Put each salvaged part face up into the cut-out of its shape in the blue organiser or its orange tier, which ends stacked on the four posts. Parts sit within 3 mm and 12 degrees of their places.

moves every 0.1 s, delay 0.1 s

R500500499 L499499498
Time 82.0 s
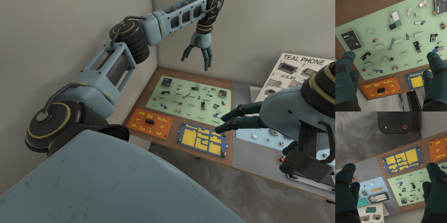C557 R540557271500600500420500560112t519434631i519566631m481566631r481434631e600516226 L532583380500600500580500440112t519566631i519434631m481434631r481566631e468541339

L500499495
L502499489
L505500480
L507500471
R499499498 L508500468
L507499470
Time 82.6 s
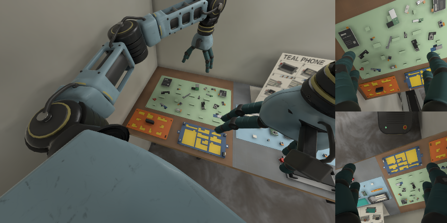C557 R540557271500600500420500560112t519434631i519566631m481566631r481434631e600516226 L533583376500600500580500440112t519566631i519434631m481434631r481566631e466542339

L505499478
hold
hold
hold
hold
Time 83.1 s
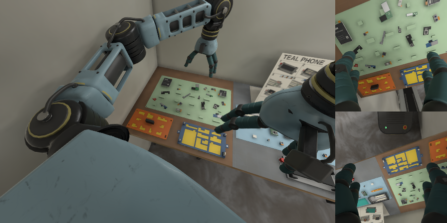C557 R540557271500600500420500560112t519434631i519566631m481566631r481434631e600516226 L535583368500600500580500440112t519566631i519434631m481434631r481566631e465542340

hold
hold
L499499497
hold
hold
L499499498
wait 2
L500498499
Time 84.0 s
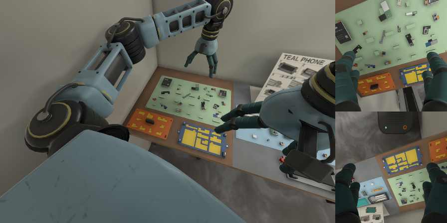C557 R540557271500600500420500560112t519434631i519566631m481566631r481434631e600516226 L535583368500600500580500440112t519566631i519434631m481434631r481566631e465542340

R500496499e500497500 L500495499e502496500
R500490499e500491500 L500489499e502490500
R500481499e500483500 L499481498e502482500
R499473499e500477501 L499473498e502476499
R499467498e499472501 L499467498e502471499
R499467498e500471501 L499467499e503470499
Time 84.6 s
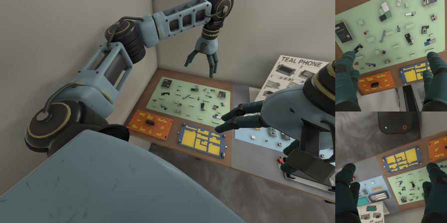C557 R540556271500600500420500560112t519434631i519566631m481566631r481434631e600516226 L535582368500600500580500440112t519566631i519434631m481434631r481566631e465542340

R500467498e500470500 L500467499e503469499
R500469499e500471500 L500469499e502470500
R500472499e500472500 L500471498e502471500
R499472499e500473501 L499471498e502472500
R499472499e500473501 L499471498e502473500
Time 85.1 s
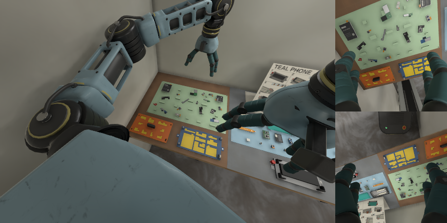C557 R540555271500600500420500560112t519434631i519566631m481566631r481434631e600516226 L535581368500600500580500440112t519566631i519434631m481434631r481566631e465541340

R499472499e500473501 L499471499e502473500
R499473499e501473500 L499472499e502473500
R500472498e501473500 L500472499e502472500
R500471498e501472500 L500471499e502471500
R500471498e501471500 L500471498e502471500
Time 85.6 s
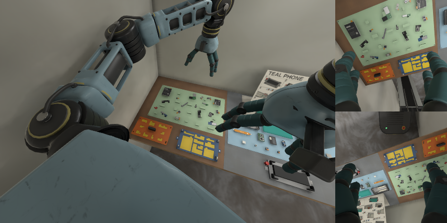C557 R540555271500600500420500560112t519434631i519566631m481566631r481434631e600516226 L535581368500600500580500440112t519566631i519434631m481434631r481566631e465541340

R499475499e501472501 L499475498e501472500
R499482499e501478501 L499481498e501479500
hold
hold
hold
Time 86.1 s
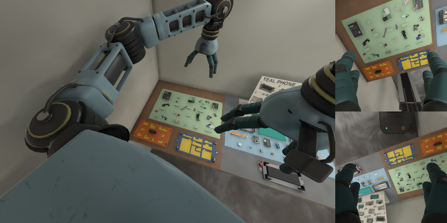C557 R540557271500600500420500560112t519434631i519566631m481566631r481434631e600516226 L535583368500600500580500440112t519566631i519434631m481434631r481566631e465542340

hold
hold
hold
B501499500
B507494499
B516485499
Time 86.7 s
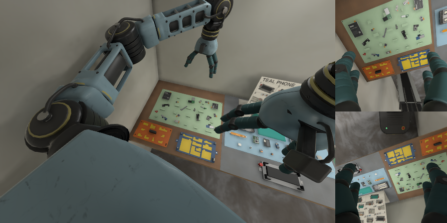C557 R540557271500600500420500560112t519434631i519566631m481566631r481434631e600516226 L535583368500600500580500440112t519566631i519434631m481434631r481566631e465542340

B527476498
B535468498
B542461497
B547456497
R500499498 B549454496
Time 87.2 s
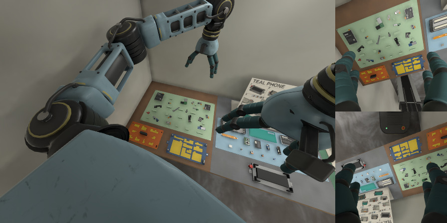C557 R541557271500600500420500560112t519434631i519566631m481566631r481434631e602517225 L536583368500600500580500440112t519566631i519434631m481434631r481566631e467542340

B549455496
B547457496
B544460497
B538465497
B530473498
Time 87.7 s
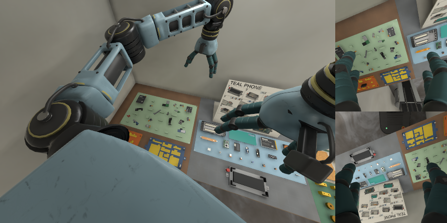C557 R540557271500600500420500560112t519434631i519566631m481566631r481434631e599516226 L534583367500600500580500440112t519566631i519434631m481434631r481566631e464542340

B520481498
B510490499
hold
hold
hold
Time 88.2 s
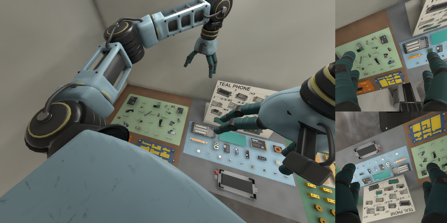C557 R539557270500600500420500560112t519434631i519566631m481566631r481434631e598516226 L534583367499600500580500440112t519566631i519434631m481434631r481566631e462542340

hold
hold
hold
hold
hold
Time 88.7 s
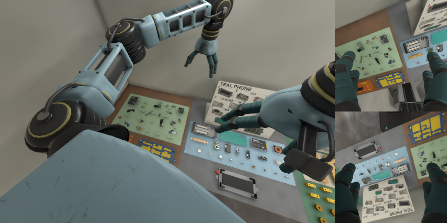C557 R540557271500600500420500560112t519434631i519566631m481566631r481434631e600516226 L535583368500600500580500440112t519566631i519434631m481434631r481566631e464542340

hold
hold
hold
hold
hold
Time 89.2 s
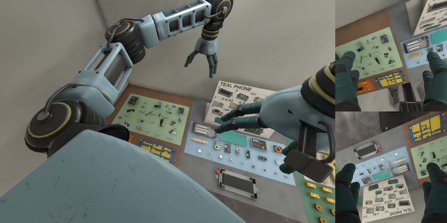C557 R540557271500600500420500560112t519434631i519566631m481566631r481434631e600516226 L535583368500600500580500440112t519566631i519434631m481434631r481566631e465542340

L493503499
L485508500500499500500
L474516502500498500500
L464523505500497500500
L453531507500496500500
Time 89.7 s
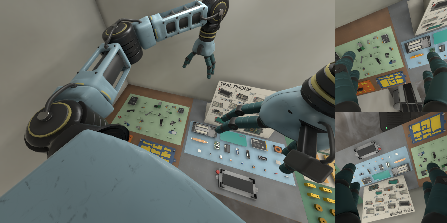C557 R540557271500600500420500560112t519434631i519566631m481566631r481434631e600516226 L532585368500600500580500440112t519566631i519434631m481434631r481566631e461544341

L445536508500496500500
L440541508500495500500
L438543508500495500500
L437545508500495500500
L438546508500495500500
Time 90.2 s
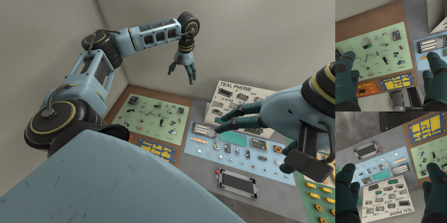C557 R540557271500600500420500560112t519434631i519566631m481566631r481434631e600516226 L512599372500600500583500445112t519566631i519434631m481434631r481566631e441550341

L439547508499495501500
L440547508499495501500
L443546508500495501500
L447543507500496500500
L454538506501496500500
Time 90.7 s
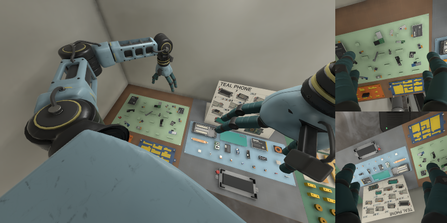C557 R540557271500600500420500560112t519434631i519566631m481566631r481434631e600516226 L489617376500600500587500451112t519566631i519434631m481434631r481566631e424555336

L462531504
L471523503
L480516501500498500500
L489509500
hold
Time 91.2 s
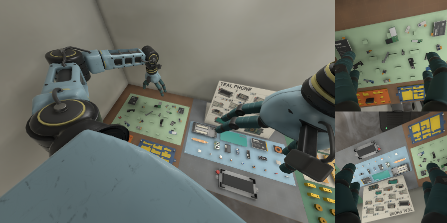C557 R540557271500600500420500560112t519434631i519566631m481566631r481434631e601516226 L475629378500600500589500454112t519566631i519434631m481434631r481566631e416556332

L498501499
hold
hold
hold
L494502500t500494500i500506500m500506500r500494500
L486506502500499500500t500488500i500512500m500512500r500488500
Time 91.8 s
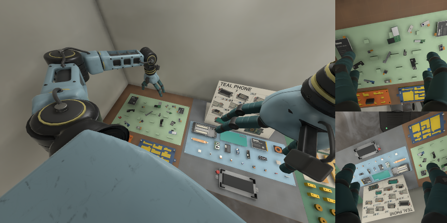C557 R540557271500600500420500560112t519434631i519566631m481566631r481434631e601516226 L473631378500600500589500455112t519566631i519434631m481434631r481566631e415556331

L473512505500497500500t500488500i500512500m500512500r500488500
L461517508500496500500t500489500i500511500m500511500r500489500
L449523512501494500500t500489500i500511500m500511500r500489500
L440529514501493500500t500489500i500511500m500511500r500489500
L435534516501492501500t500497500i500505500m500505500r500495500
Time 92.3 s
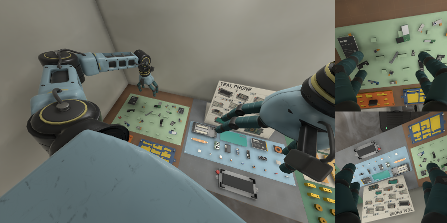C557 R540557271500600500420500560112t519434631i519566631m481566631r481434631e600516226 L463636381501600500591499458086t519550631i519448631m481448631r481552631e412556329

L433537516501493501500t500487499i500522499m500522499r500478499
L436538515501493501500t500498500i500503500m500503500r500497500
L440537513501494500500t500484499i500522498m500522498r500478498
L449532511501494500500t500503500i500494500m500494500r500506500
L458527509501495500500
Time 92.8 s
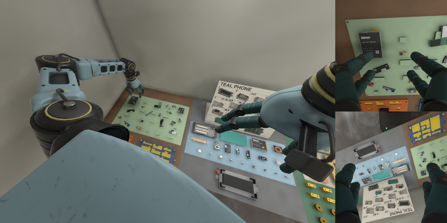C557 R541557271500600500420500560112t519434631i519566631m481566631r481434631e601516226 L439650388500600500594500467059t519539631i519464631m481464631r481536631e409558327

L470521506
L481516504501498501500
L490510501
hold
hold
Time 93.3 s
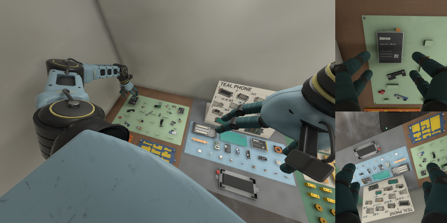C557 R541557271500600500420500560112t519434631i519566631m481566631r481434631e601516226 L427659391500600500596500471067t519542631i519458632m481458632r481542632e411562327

hold
hold
L501505500
L502512502
L502521504e519514509
L502527505
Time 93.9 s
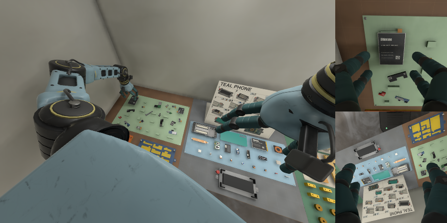C557 R541557271500600500420500560112t519434631i519566631m481566631r481434631e601516226 L427661391500600500596500471068t519542631i519458632m481458632r481542631e413563328

L502527505
L502525504
L501519501
L501514500t500495500i500504500m500504500r500496500
L500508499
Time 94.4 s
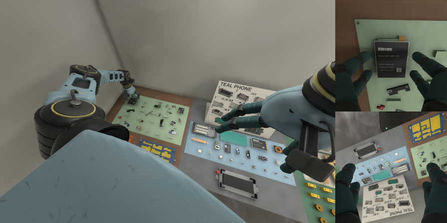C557 R541557271500600500420500560112t519434631i519566631m481566631r481434631e601516225 L427670393500600500596500471068t519542631i519458632m481458632r481542631e421571331

Lt500495500
L500502499t500495500i500504500m500504500r500496500
L501500498t500495500i500505500m500505500r500495500
Lt500499500
Lt500501500i500500499m500505500r500495500
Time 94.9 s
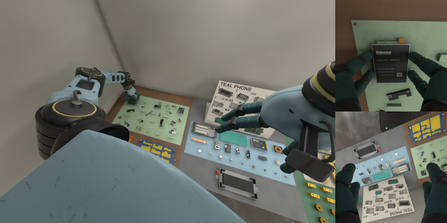C557 R541557271500600500420500560112t519434631i519566631m481566631r481434631e601516226 L427673393500600500596500471056t519535631i519462632m481463632r481537632e423573331

Lt500495499i500507499m500507499r500493499
Lt500493499i500509499m500508499r500492499
hold
Lm500508499r500492499
Lt500494500i500509499m500510499r500490499
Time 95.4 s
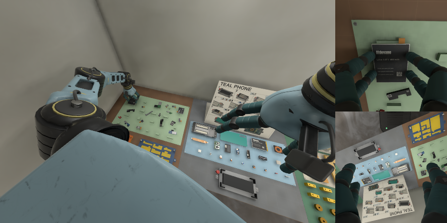C557 R540557271500600500420500560112t519434631i519566631m481566631r481434631e601516226 L427673393500600500596500471047t519530630i519467631m481467631r481533631e422572331

L500501499t500493499i500510498m500511498r500489498
Lt500492499i500511498m500511498r500489498
Li500512498m500511498r500489498
L500499499t500491498i500513497m500513497r500487497
L500497499t500490498i500514497m500514497r500486497
L500492499t500489498i500516497m500516497r500484497
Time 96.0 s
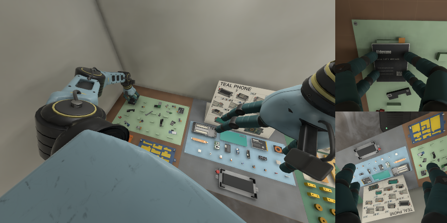C557 R540557271500600500420500560112t519434631i519566631m481566631r481434631e600516226 L427672394500600500596500471041t519528630i519471631m481471631r481529630e423572331

L500488499t500488498i500517496m500517496r500483496
L501487498t500487497i500519495m500519495r500482495
L500491497
hold
hold
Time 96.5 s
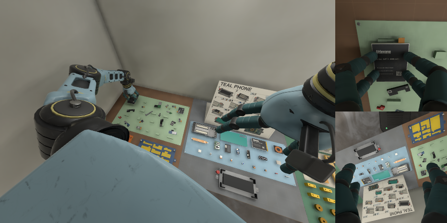C557 R541557271500600500420500560112t519434631i519566631m481566631r481434631e601516226 L427669393500600500596500471041t519528631i519470631m481471631r481528631e420570331

hold
hold
L503496491
L506494482
L511493465
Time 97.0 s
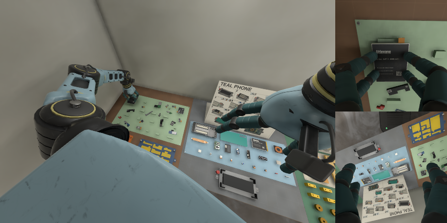C557 R541557271500600500420500560112t519434631i519566631m481566631r481434631e601516225 L427669392500600500596500471041t519528631i519470631m481471631r481528631e420569330

L516493450
L521494433
L525495421
L528495413499501499500
L529496410
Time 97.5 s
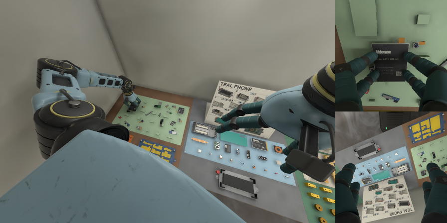C557 R541557271500600500420500560112t519434631i519566631m481566631r481434631e601516226 L434667372499600501596501471041t519528631i519470631m481471631r481528631e407560324

L530496409
L530496409
L530497409
L530497409499501499500
L530497409
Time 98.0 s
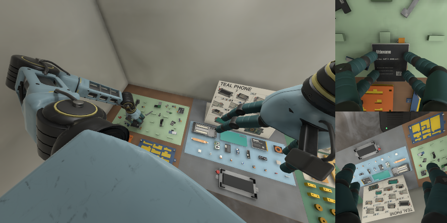C557 R541557271500600500420500560112t519434631i519566631m481566631r481434631e601516226 L445666338499600501595501470041t519528631i519470631m481471631r481528631e399554317

L529497410
L528498412
L527499416
L524503428e518530513
L520507442500500499500e521532513
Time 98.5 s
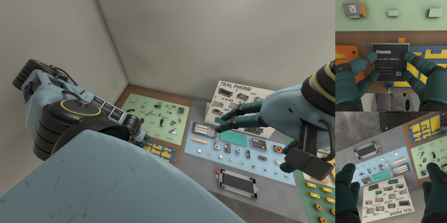C557 R541557271500600500420500560112t519434631i519566631m481566631r481434631e601516226 L455666305500600501595500469041t519528631i519470631m481471631r481528631e400558319

L513510461
L507512476
L503509488
hold
hold
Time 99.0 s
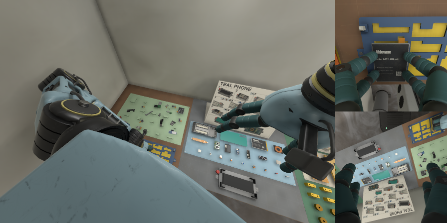C557 R541557271500600500420500560112t519434631i519566631m481566631r481434631e600516226 L459670292500600501595500469041t519528631i519470631m481471631r481528631e406568322

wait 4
L501500499
L501500500
hold
hold
hold
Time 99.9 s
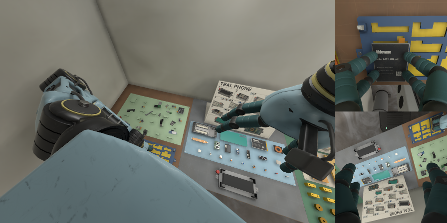C557 R541557271500600500420500560112t519434631i519566631m481566631r481434631e601516226 L460670292501600501595500469041t519528631i519470631m481471631r481528631e407569322

hold
L500503498
L500507498500500501500
L500509498
L500508499
L500506499
L500505499
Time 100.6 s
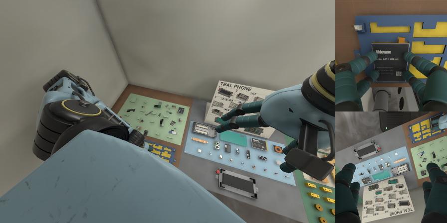C557 R541557271500600500420500560112t519434631i519566631m481566631r481434631e601516226 L460672292500600500595500469041t519528631i519470631m481471631r481528631e408570323

hold
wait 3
Lt500493498i500513497m500512497r500489497
Lt500504500i500499500m500499500r500502500
Lt500511500i500491500m500490500r500511500
Lt500513500i500489500m500488500r500513500
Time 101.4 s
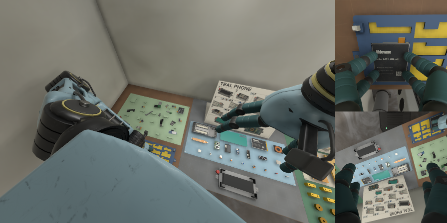C557 R541557271500600500420500560112t519434631i519566631m481566631r481434631e601516226 L460674292500600500595500469041t519528630i519470631m481471631r481528630e409571323

Lm500487500
Lt500504500m500493500r500506500
Li500498500m500498500
L500498499
L500491499m500501500
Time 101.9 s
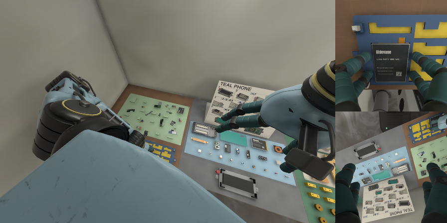C557 R541557271500600500420500560112t519434631i519566631m481566631r481434631e601516226 L460674292500600500595500469064t519540631i519460631m481459631r481540631e409571323

L500484499
L500479499
L500480499
L500485499
hold
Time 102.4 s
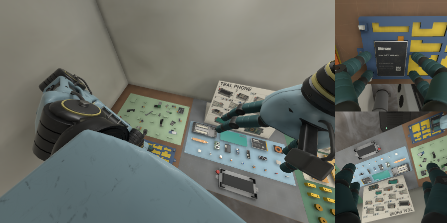C557 R541557271500600500420500560112t519434631i519566631m481566631r481434631e601516226 L460668292500600500595500469064t519540631i519460631m481459631r481540631e407568322

hold
hold
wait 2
Lt500504501i500496501m500497501r500504501
Lt500512502i500488502m500488502r500512502
Lt500520501i500479501m500480501r500520501
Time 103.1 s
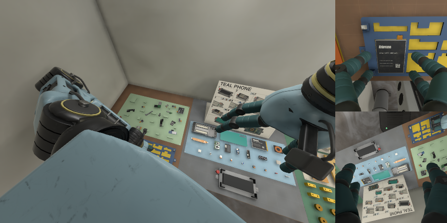C557 R541557271500600500420500560112t519434631i519566631m481566631r481434631e601516226 L460666292500600500595500469065t519541631i519460631m481459631r481541631e406567322

Lt500521500i500478500m500478500r500522500
Lt500515499m500484499
hold
Li500496499m500497499r500503499
Lm500499499
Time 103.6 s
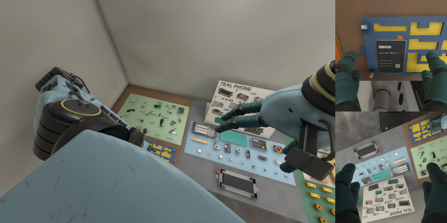C557 R541557271500600500420500560112t519434631i519566631m481566631r481434631e601516226 L460666292500600500595500469112t519565632i519435632m481435632r481565632e406567322

L500500500t500494499i500505499m500505499r500494499
L502499506499499500500t500488500i500512500m500511500r500488500
L504498516m500512500r500488500
L507496531498498501500t500489500i500511500m500511500r500488500
L510495545498498501500t500489500i500510500m500511500r500489500
L514494560497497501500t500489498i500510499m500511498r500489497
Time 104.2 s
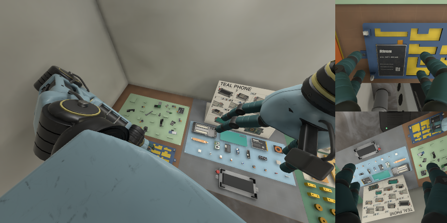C557 R541557271500600500420500560112t519434631i519566631m481566631r481434631e601516226 L460666296499600499595500470092t519554631i519446632m481446632r481554631e405565322

L517493571496497501500t500489491i500511494m500511493r500489491
L519492579495496501500t500487485i500511488m500512487r500487486
L520492582495496500500t500485483i500517482m500516483r500484483
L520493583495496500500t500488486i500514484m500514485r500487486
L521495584496496500500t500491491i500512488m500511489r500490490e527505519
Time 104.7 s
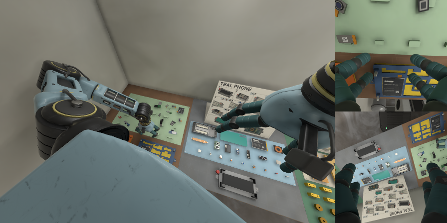C557 R541557271500600500420500560112t519434631i519566631m481566631r481434631e601516226 L466664322497600494597501474055t519534618i519462622m481463621r481535620e407562325

L520496584496495501500t500491495i500509492m500509492r500491493e534508521
L520497584496495501500t500497498i500508496m500508496r500492497e540510522
L520498580496496501500t500497499i500502498m500502498r500497498
L519499575497496500500t500498500i500504499m500504499r500497499
L516500565497497500500t500498499i500502498
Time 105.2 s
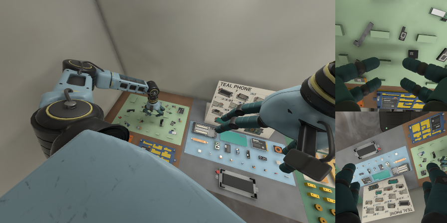C557 R540557271500600500420500560112t519434631i519566631m481566631r481434631e601516226 L474664355497599486598500480029t519523609i519477610m481478609r481522609e420566332

L513501553498497500500t500496498i500506497m500506497r500495497
L509503538t500498499i500502499m500502499r500498499
L505504525t500496499i500505498m500505498r500494498
L502504513t500501501i500499501m500498501r500501501
L501502505501500501500i500499502r500502502
